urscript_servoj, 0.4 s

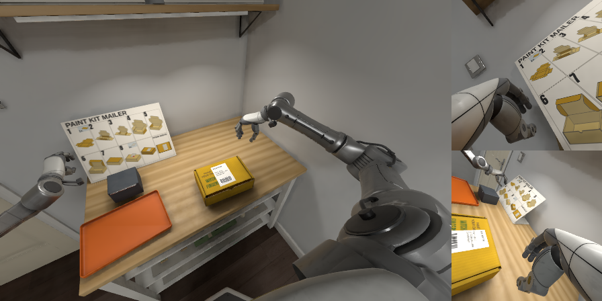R joints 26 64 -17 107 76 -63 -8, 641 -387 978, 7 6 -100, 78 62 9, 40, tips 14 23 134, 25 78 135, 7 79 136, -11 79 132. L joints 52 47 -72 46 -62 -23 152, 893 385 906, 71 4 -71, -71 -5 -71, 30, tips 15 -27 134, 25 -74 135, 6 -73 135, -11 -74 131. Torso joints 752. Base. Camera 131 -36 1457, 66 -32 -68, -43 -90 0
servoj([0.4476, 1.1109, -0.2893, 1.8700, 1.3347, -1.1054, -0.1400]) # right
rq_move(157) # right
set_thumb([0.014, 0.023, 0.134]) # right
set_index([0.025, 0.078, 0.135]) # right
set_middle([0.007, 0.079, 0.136]) # right
set_ring([-0.011, 0.079, 0.132]) # right
servoj([0.9078, 0.8211, -1.2579, 0.8115, -1.0871, -0.3937, 2.6523]) # left
rq_move(181) # left
set_thumb([0.015, -0.027, 0.134]) # left
set_index([0.025, -0.074, 0.135]) # left
set_middle([0.006, -0.073, 0.135]) # left
set_ring([-0.011, -0.074, 0.131]) # left
set_torso([0.752])
set_base([0.000, 0.000, 0.0000])

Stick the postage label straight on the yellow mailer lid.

servoj([0.4472, 1.1111, -0.2887, 1.8695, 1.3360, -1.1051, -0.1409]) # right
set_thumb([0.014, 0.022, 0.134]) # right
set_index([0.025, 0.079, 0.135]) # right
set_middle([0.007, 0.080, 0.136]) # right
set_ring([-0.011, 0.080, 0.132]) # right
servoj([0.9154, 0.7667, -1.2490, 0.7865, -1.0423, -0.4074, 2.5846]) # left
set_thumb([0.014, -0.028, 0.134]) # left
set_ring([-0.011, -0.075, 0.131]) # left
set_base([0.000, 0.000, -0.0002])
